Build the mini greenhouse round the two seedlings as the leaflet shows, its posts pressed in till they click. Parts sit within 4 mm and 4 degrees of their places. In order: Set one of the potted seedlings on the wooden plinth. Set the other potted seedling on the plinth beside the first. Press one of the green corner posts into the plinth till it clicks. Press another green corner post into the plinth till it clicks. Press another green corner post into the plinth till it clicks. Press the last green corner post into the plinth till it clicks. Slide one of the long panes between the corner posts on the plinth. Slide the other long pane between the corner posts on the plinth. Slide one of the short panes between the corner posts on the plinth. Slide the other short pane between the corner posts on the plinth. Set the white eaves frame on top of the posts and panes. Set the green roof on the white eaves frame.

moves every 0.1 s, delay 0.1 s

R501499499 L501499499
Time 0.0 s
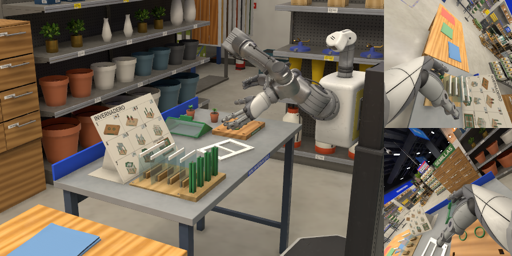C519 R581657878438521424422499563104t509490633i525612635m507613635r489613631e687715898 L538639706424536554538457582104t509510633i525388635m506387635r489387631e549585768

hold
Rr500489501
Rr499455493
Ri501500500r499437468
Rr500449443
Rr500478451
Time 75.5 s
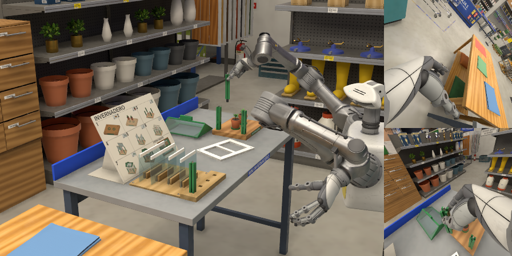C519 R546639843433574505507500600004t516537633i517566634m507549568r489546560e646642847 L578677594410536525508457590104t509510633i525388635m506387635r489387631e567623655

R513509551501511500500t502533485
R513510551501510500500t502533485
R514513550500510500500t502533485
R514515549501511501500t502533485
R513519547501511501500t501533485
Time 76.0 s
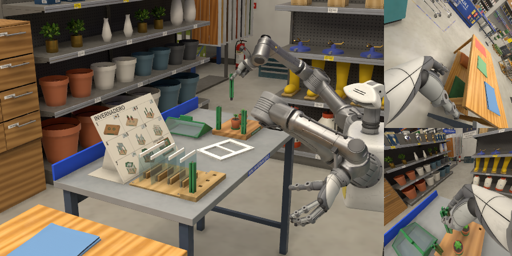C519 R553645872435574518526500596004t516537633i517566634m507549568r489546560e655645852 L578677594410536525508457590104t509510633i525388635m506387635r489387631e567623655

R512522546500511500500t501533485
R511527543501511500500t501533485
R510532539501510500500t501533485
R509538532501510500500t501533485
R507541524500510501500t501533485
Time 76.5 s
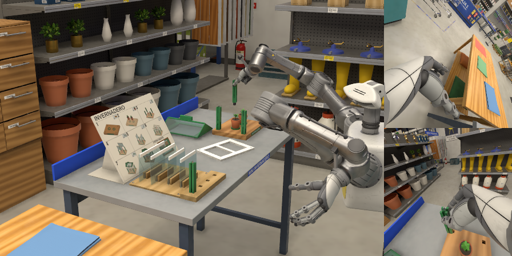C519 R559660896440574531545499589004t516537633i517566634m507549568r489546560e660651855 L578677594410536525508457590104t509510633i525388635m506387635r489387631e567623655

R505538516500508500500t501533485
R503531509501506500500t501533485
R502520503501504500500t501533485
R501510500500502500500t501533485
R501504499t501533485
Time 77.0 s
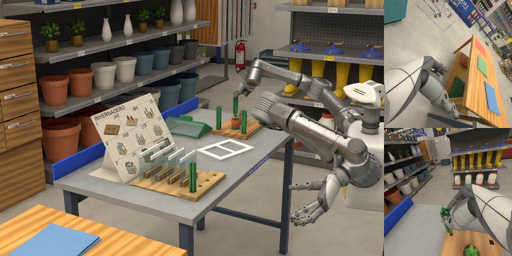C519 R561678904443573538555499583004t516537633i517566634m507549568r489546560e660658857 L578677594410536525508457590104t509510633i525388635m506387635r489387631e567623655

Rt501533485
Rt501533485
Rt501533485
Rt501533485
Rt501533485
Rt501533485
Rt501533485
R500498498t501533485
R500498497t501533485
Rt500533485
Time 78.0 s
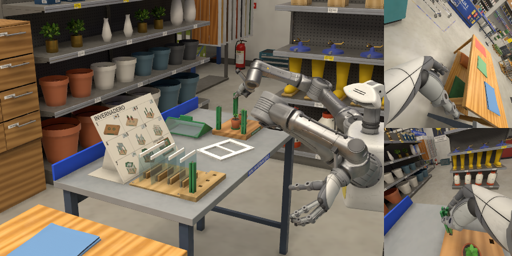C519 R561678904444573538555499583004t516537633i517566634m507549568r489546560e660658857 L578677594410536525508457590104t509510633i525388635m506387635r489387631e567623655

Rt500533485
Rt500533485
Rt500533485
R501499499t500533485
R501500499t500533485
R501501498501501500500t500533485
R501502498t500533485
R501503499t500533485
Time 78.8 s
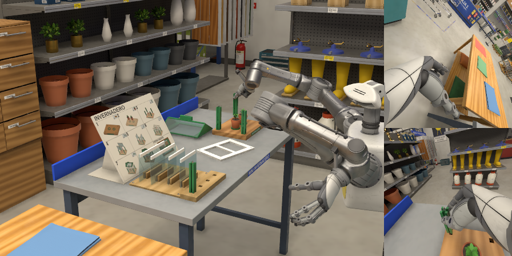C519 R561679903444573539556499583004t516537633i517566634m507549568r489546560e660658857 L578677594410536525508457590104t509510633i525388635m506387635r489387631e567623655

R501503499t500533485
R501504499t500533485
R500506499t500533485
R501508499t500533485
R501511499t500533485
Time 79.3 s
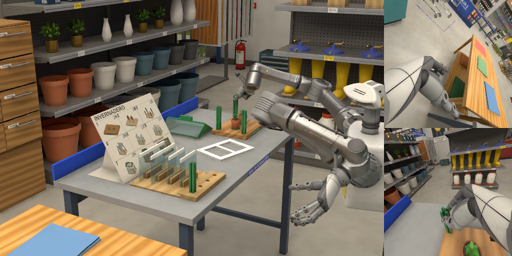C519 R561682903444573539556499583004t516537633i517566634m507549568r489546560e660659858 L578677594410536525508457590104t509510633i525388635m506387635r489387631e567623655

R501511499t500533484
R501511499t500533485
R500513500t500533485
Rt504534484i506467484
R498509502t504534484
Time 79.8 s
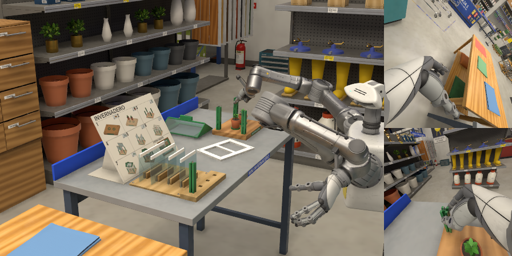C519 R561685902443572540556499583004t516537633i517566634m507549568r489546560e661660858 L578677593410536525508457590104t509510633i525388635m506387635r489387631e567623655

R499503501t504533484
R500500501t504533484
R500499500500500499500t504533484
Rt504533484
Rt504533484
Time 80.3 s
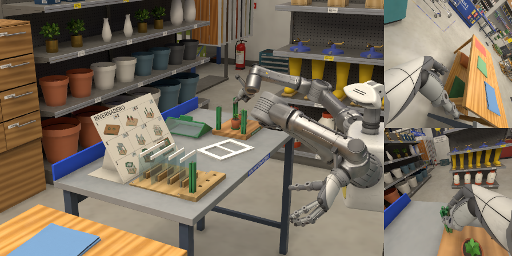C519 R561685903444573539556498583004t517538633i518567634m507549568r489546560e660660858 L578677594410536525508457590104t509510633i525388635m506387635r489387631e567623656

Rt504533484
Rt504533484
Rt504533484
Rt502519493i503480493
Rt500502500i500498500
Rt500499500i499500500
Ri499500500
Rt500500499i500500499
Rt500500499i500500499
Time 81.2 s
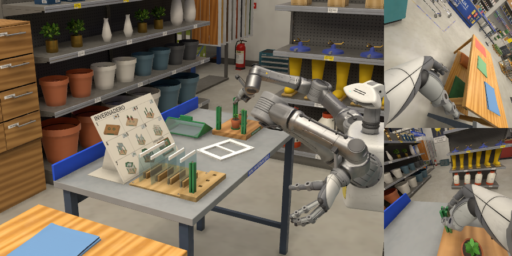C519 R561685903444573539556498583007t516535633i518569635m507549568r489546560e660660858 L578677594410536525508457590104t509510633i525388635m506387635r489387631e567623655

R502498499t500498500i501502500
R504495498t499497500i500503500
R506490494i500503500
R508484488500499500500t500497500i500501500m500499502r500499502
R507480480500497500500t499494501i499504501m500499506r500499505
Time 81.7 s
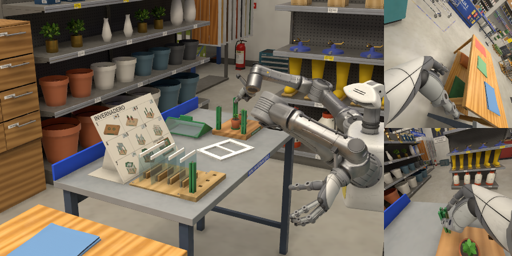C519 R562683901444573539556498583012t516532633i518572635m507549568r489546560e661659858 L578677594410536525508457590104t509510633i525388635m506387635r489387631e567623655

R503480471500494500500t499494501i499504501m499498508r500499506
R497482462500492500500t499495501m499499508r500499506
R492486455500490499500i499501500m500500506r500499505
R488491450500489499500m500500502r500499504
R487493448499489499500m500500502
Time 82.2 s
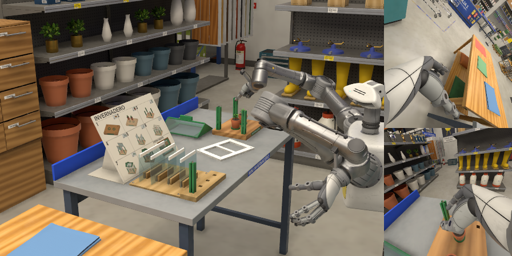C519 R561674882440573532544497590020t514525634i517577636m507547579r489544569e664656857 L578677594410536525508457590104t509510633i525388635m506387635r489387631e567623655

R486495448499489499500
R486496448500488500500r500500501
R486496447500488500500
R487496447499488499500
R487497448499488499500
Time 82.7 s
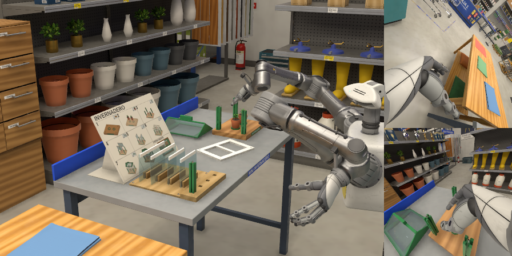C519 R552672850435574517522497598020t514525634i517577636m507546580r489544571e654654855 L578677594410536525508457590104t509510633i525388635m506387635r489387631e567623655

R486497448499489500500
R486498448499489500500
R486498448500488499500
R487497448500488499500
R487497448500488500500
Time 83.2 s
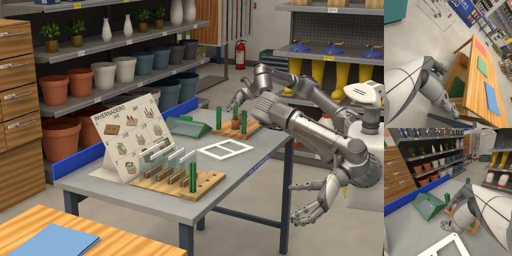C519 R545671825434575504503498600020t514525634i517577636m507546580r489544571e643654851 L578677594410536525508457590104t509510633i525388635m506387635r489387631e567623655

R486497448499488500500
R486498449499489500500
R486498449500489500500
R486497448500488500500
R486498448499488500500
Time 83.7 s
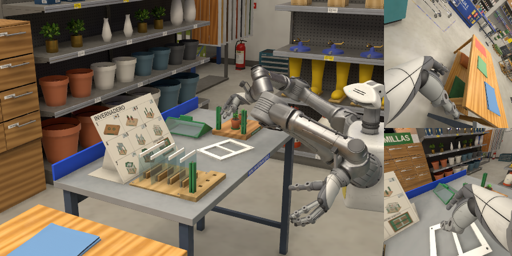C519 R535670793435575488479498598020t514525634i517577636m507546580r489544571e625652839 L578677593410536525508457590104t509510633i525388635m506387635r489387631e567623655

R487498449499488500500
R487498449500488500500
R486498449500489500500
R486498449499489500500
R486498449499488500500
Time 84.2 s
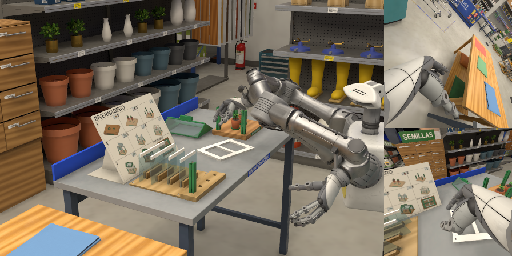C519 R528670767440576476461498592020t514525634i517577636m507546580r489544571e613651829 L578677593410536525508457590104t509510633i525388635m506387635r489387631e567623655

R486498449500488500500
R486498448500488500500
R487498449499489500500
R487498449499489500500e480506468
R486498449499488500500
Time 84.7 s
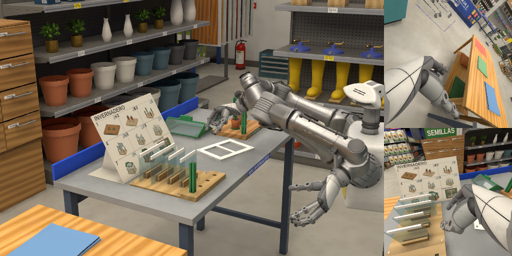C519 R520669738447577463442500582020t514525634i517577636m507546580r489544571e601651812 L578677593410536525508457590104t509510633i525388635m506387635r489387631e567623655

R485498449499488501500
R486499450499489501500
R486500450499489500500
R486502450499488500500
R486505451499488501500
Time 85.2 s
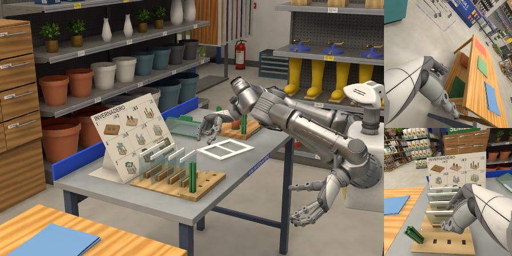C519 R512670709458577452426501567020t514525634i517577636m507546580r489544571e592652793 L578677593410536525508457590104t509510633i525388635m506387635r489387631e567623656

R487508457499490501500
R490510467499493501500e492513473
R493510478499495501500
R496507489
R498504495500499501500
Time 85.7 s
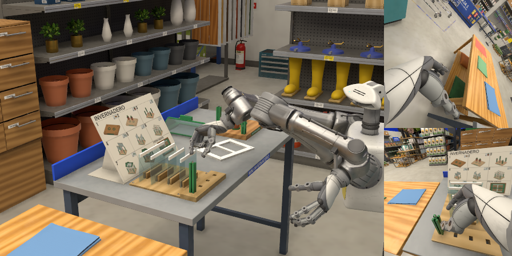C519 R506675690465577446417501556020t514525634i517577636m507546580r489544571e587656777 L577677593410536525508457590104t509510633i525388635m506387635r489387631e567623656

hold
hold
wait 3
R502499502
R502499503
hold
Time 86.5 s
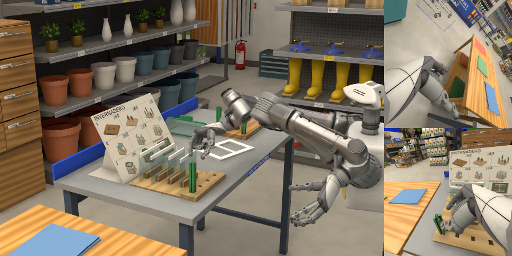C519 R506676689465577446417500555020t514525634i517577636m507546580r489544571e587657776 L578677593410536525508457590104t509510633i525388635m506387635r489387631e567623656

hold
hold
R500502499
R499505496
R496510493
R494514490499499499500t500502500i500498500
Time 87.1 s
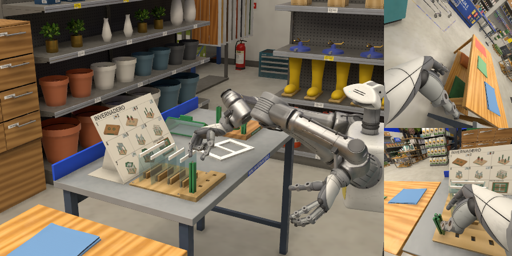C519 R505677689465577446417500555020t514525634i517577636m507546580r489544571e587658775 L578677593410536525508457590104t509510633i525388635m506387635r489387631e567623656

R494516489t500501500
R495514490500500500500t501511498i501489498m500501499r500500499
R497510493t500501500i499498500m500501500r500499500
R499505497t500504499i500495499r500499500
Rt499497501i499503501m500500501r500500501
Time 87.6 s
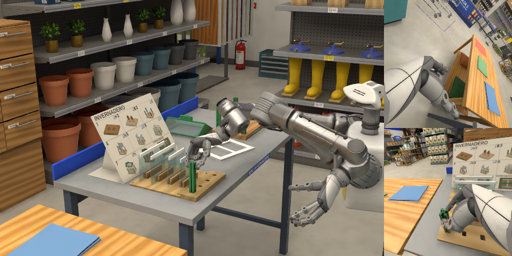C519 R501685683466577446416501555012t515530633i517571635m507547580r489543571e586662769 L578677593410536525508457590104t509510633i525388635m506387635r489387631e567623656

R501500500
R501499500i500500501
Rt500503500i500495500
Rt501506500i500493500
Ri501493499
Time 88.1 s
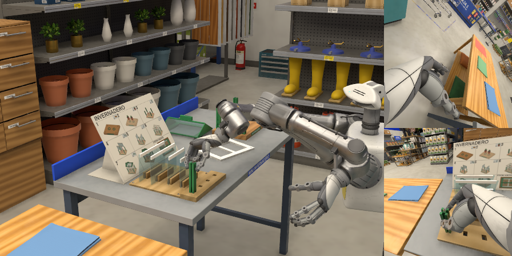C519 R501686683466577446416501555013t515529634i516570636m507547580r489543572e586662769 L578677593410536525508457590104t509510633i525388635m506387635r489387631e567623656

Rt501504500i501493500
Rt500506498i501492497r500500499
Rt502521492i503479491m500500497r500500497
Rt504535485i506468483r500500497
Rt504538482i507465481m500500496r500500497
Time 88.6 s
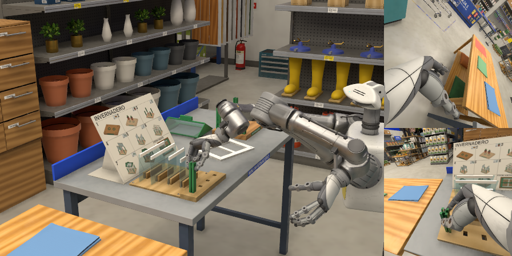C519 R501685683466577446416501555006t516533634i517564635m507547580r489543571e586662769 L578677593410536525508457590104t509510633i525388635m506387635r489387631e567623656

R502497501t504537483m500500497r500500497
R502493501t505536483m500500497r500500497
R502487501t504536483m500500497r500500497
R504481503500501500500t504536483m500500497r500501497
R510477511500503501500t505536483m500500497r500501497
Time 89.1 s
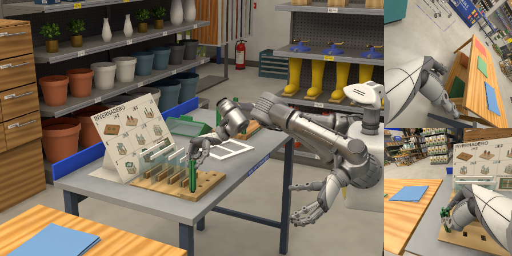C519 R501682683466577446416502555004t516535633i518563635m507547574r489544565e586659769 L578677593410536525508457590104t509510633i525388635m506387635r489387631e567623656

R517475519500505501500t505536483m500500497r500501497
R525478529500508500500t505536483m500500497e505487524
R531482535500510500500t505536483m500500497r500501498e506490529
R533487539500510500500t505536483m500501498
R534490542501510499500t505536483m500501498r500501499
